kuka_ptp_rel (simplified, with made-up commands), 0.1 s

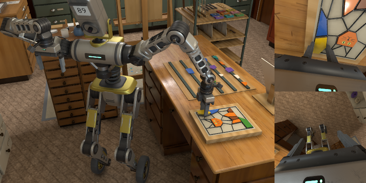R joints 137 38 -97 110 -48 99 -107, 318 -126 352, 0 0 -100, 0 -100 0, 110. L joints -28 135 -79 109 42 30 -1, 81 588 51, 0 0 -100, 88 47 0, 39. Torso joints 344. Base. Camera 1281 631 931, -80 -28 -54, -30 95 -5

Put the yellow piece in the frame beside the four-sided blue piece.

L: PTP_REL {A1 -0.09, A2 -0.40, A3 0.43, A4 -0.02, A5 0.06, A6 -0.52, A7 0.03}
L: GRIP(35.1)
